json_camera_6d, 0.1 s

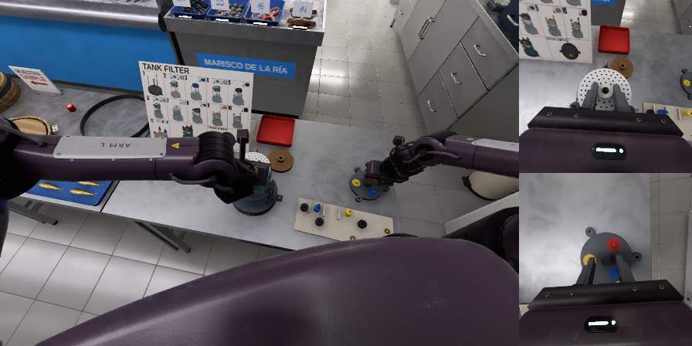R 398 19 759, 6 24 97, 98 17 -11, 38. L -21 -27 617, 13 -22 97, 98 16 -10, 27. Base. Head -17 58. Camera 713, 0 -52 -85
{"right": {"position": [0.398, 0.019, 0.759], "rotation": [0.195, -0.954, 0.226, 0.979, 0.174, -0.106], "gripper": 0.038}, "left": {"position": [-0.021, -0.027, 0.617], "rotation": [0.135, -0.962, -0.237, 0.982, 0.162, -0.097], "gripper": 0.027}, "base": [0.000, 0.000, 0.000], "head": [-0.295, 1.018]}

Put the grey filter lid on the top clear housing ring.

{"right": {"position": [0.398, 0.021, 0.762], "rotation": [0.195, -0.954, 0.226, 0.979, 0.175, -0.106], "gripper": 0.038}, "left": {"position": [-0.022, -0.025, 0.620], "rotation": [0.130, -0.961, -0.245, 0.982, 0.159, -0.102], "gripper": 0.019}, "base": [0.000, 0.000, 0.000], "head": [-0.295, 1.018]}
